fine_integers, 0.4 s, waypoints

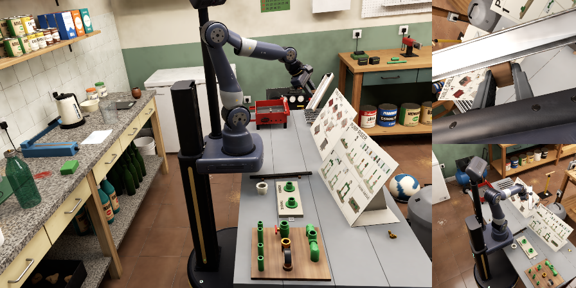R 412 120 403, 53 13 -84, -48 -77 -42, 26. Base. Camera 191 -1397 914, -15 88 -44, 99 12 -10
41241,11962,40309,-26141,8744,-6852,2556,0,0,0

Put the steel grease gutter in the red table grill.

33118,22097,32400,-28083,4317,-4395,36,6,-13,0
